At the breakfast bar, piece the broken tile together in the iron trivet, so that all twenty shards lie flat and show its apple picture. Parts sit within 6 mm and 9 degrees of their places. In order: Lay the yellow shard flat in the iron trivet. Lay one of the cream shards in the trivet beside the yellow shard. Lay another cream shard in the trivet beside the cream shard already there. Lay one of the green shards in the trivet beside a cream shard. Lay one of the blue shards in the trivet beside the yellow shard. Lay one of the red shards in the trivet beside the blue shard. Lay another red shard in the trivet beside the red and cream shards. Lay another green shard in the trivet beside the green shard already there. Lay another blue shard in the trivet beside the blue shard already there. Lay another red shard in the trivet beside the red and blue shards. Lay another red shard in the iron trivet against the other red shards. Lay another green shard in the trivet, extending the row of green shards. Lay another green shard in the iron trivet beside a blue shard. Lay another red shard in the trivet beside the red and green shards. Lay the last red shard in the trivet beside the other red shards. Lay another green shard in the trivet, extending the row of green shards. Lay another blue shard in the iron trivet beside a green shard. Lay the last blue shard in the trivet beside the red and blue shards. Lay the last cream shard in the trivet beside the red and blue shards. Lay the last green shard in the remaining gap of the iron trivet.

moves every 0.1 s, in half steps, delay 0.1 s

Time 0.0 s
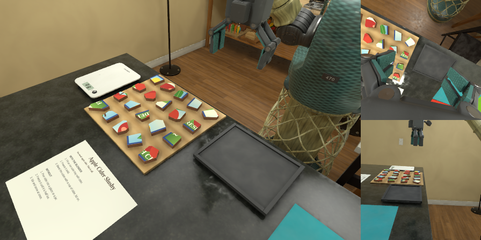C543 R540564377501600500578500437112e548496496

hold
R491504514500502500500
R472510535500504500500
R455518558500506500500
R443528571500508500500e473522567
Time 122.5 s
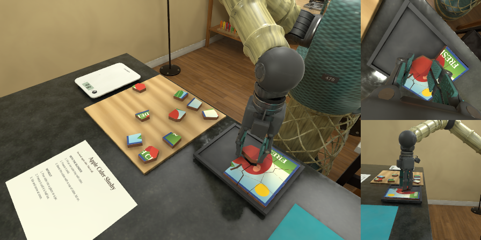C543 R551614347500600500591500459044e534522461

hold
R500500502
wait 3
R500502500
R500504500
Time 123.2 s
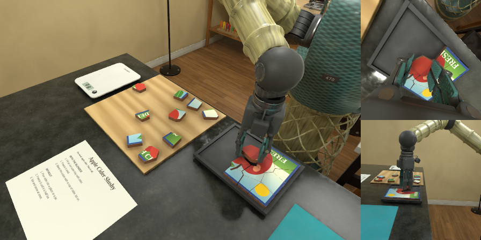C543 R551614348500600500591500459044e534522461

R502508500
R502510500
R502510500
R500510500
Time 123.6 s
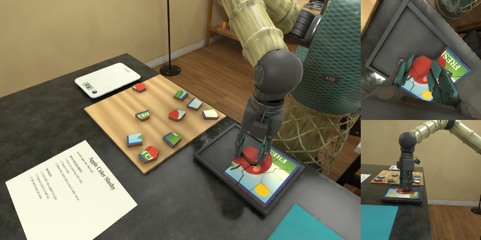C543 R551616348500600500591500459044e534522461

R500508498
R502504494
R504502492
R504500494
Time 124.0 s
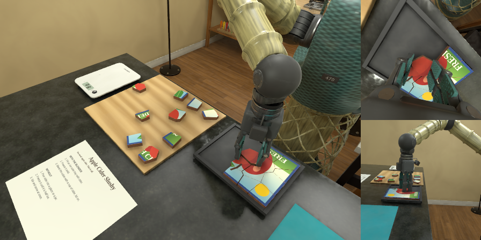C543 R551617346500600500591500459044e534523460

R502500498500500500497
hold
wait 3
R500500500500500500510
R500500500500500500508
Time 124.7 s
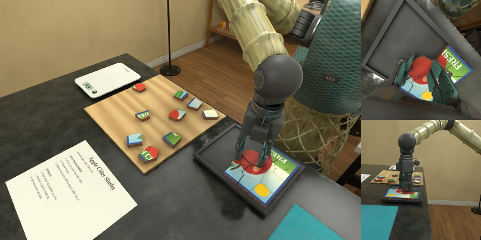C543 R551617346500600500591500459049e534523459

hold
hold
hold
hold
R496484500500500500503
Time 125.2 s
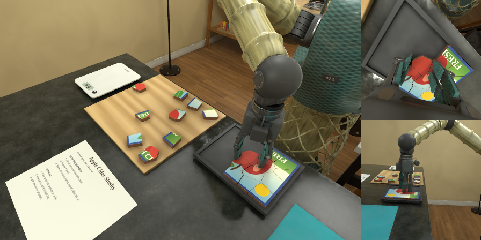C543 R551618346500600500591500459052e534523459

R484472499500502500500
R448470500500508500500e489504517
R410478502500512500500e479514521
R386488503500514500500e477520519
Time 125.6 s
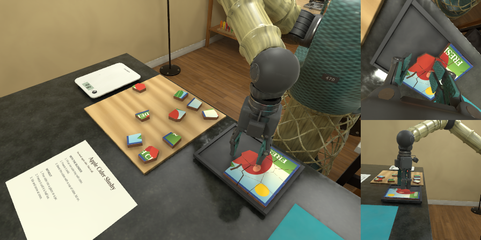C543 R540612347500600500589500455055e532524463

R382496503500514500500e479524513
R384498501500516502500e480526509
R384498501500516502500
R384502501500514502500
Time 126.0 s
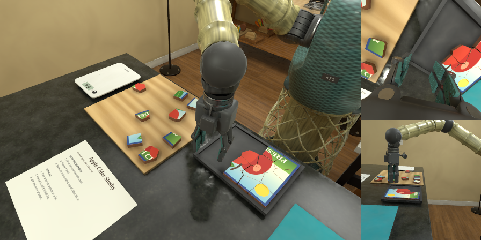C543 R518611348500600500584500446055e528529465

R382504501500514502500
R384506503500516502500e486534491
R390508503498516502500e483538487
R416514502498510502500
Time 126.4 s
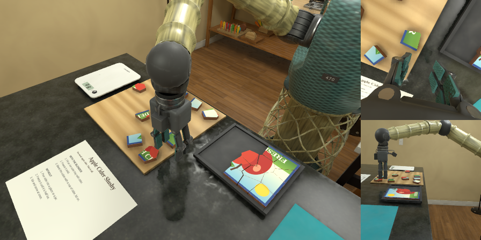C543 R493612349501600500578500437055e525536462

R448516500500506502500
R480510499
R496506498
hold
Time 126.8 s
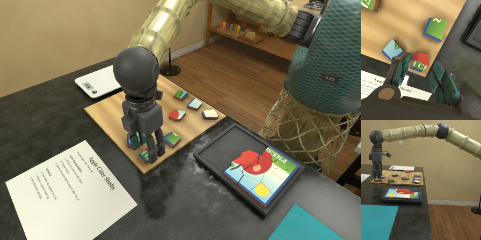C543 R483615349500600500575500434055e524539461

R502502500
hold
hold
hold
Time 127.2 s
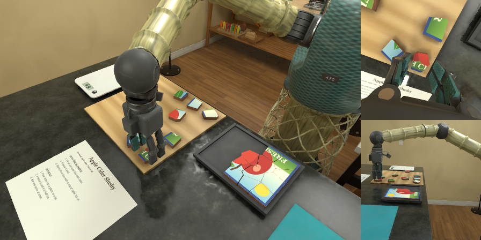C543 R483616349500600500575500434055e524539461

R500508500
R500516500
R500518500
R500514500
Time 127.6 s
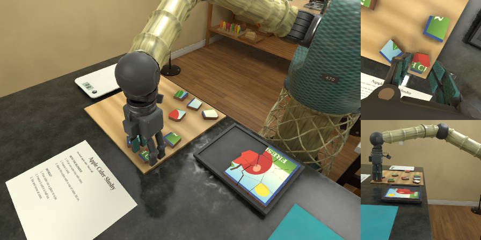C543 R483618349500600500575500434055e524540460

hold
R502502500
hold
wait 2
R500498500500500500487
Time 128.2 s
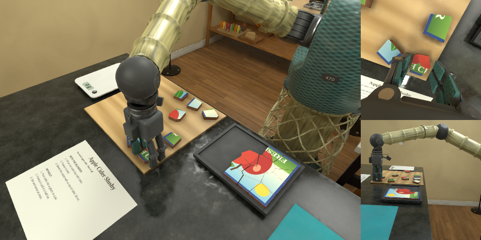C543 R483620349500600500575500434055e524540460

hold
hold
R502500500500500500496
hold
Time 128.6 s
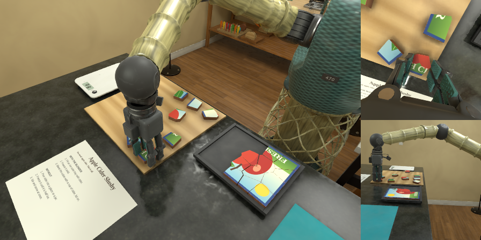C543 R483619350500600500575500434044e524540460

hold
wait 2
R506484500500494500500
R514470501500484500500
R536466504500460500500e497488522
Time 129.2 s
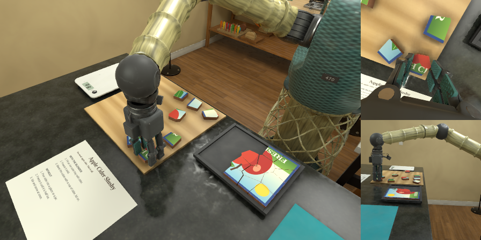C543 R485616350500600500581500441044e524539461

R558474509500434500500e493490528
R566484509500424500500e493492528
R568490509500422500500e493496524
R568492509500422500500e493496522
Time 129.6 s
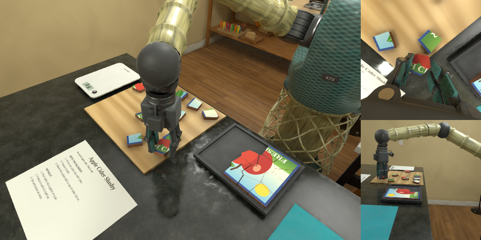C543 R497613351500600500599500487044e523537467

R566492509500422500500e493500518
R566494509502422500500e493504514
R566496507502422500500e493506512
R566496507500422498500e493504512
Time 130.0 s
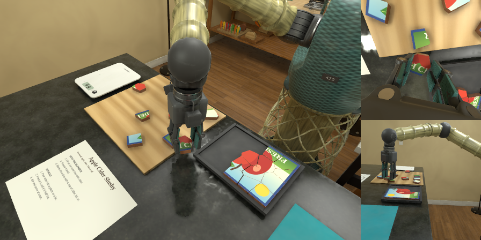C543 R512612353499600500590501544044e522537471

R566496509500422500500e494504510
R568496509500422500500e494506508
R568498509502422500500e494510504
R566498509502424500500e496508502
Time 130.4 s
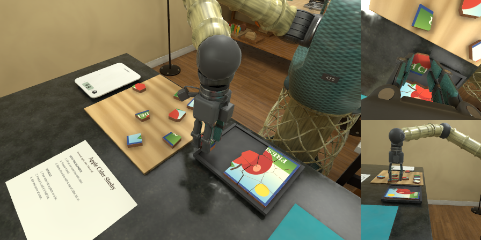C543 R528611354500600500544500590044e520538473

R566498509500424500500e496506502
R566496509500422500500e496508500
R566498509502422500500e498508496
R566502507502422498500e498510494
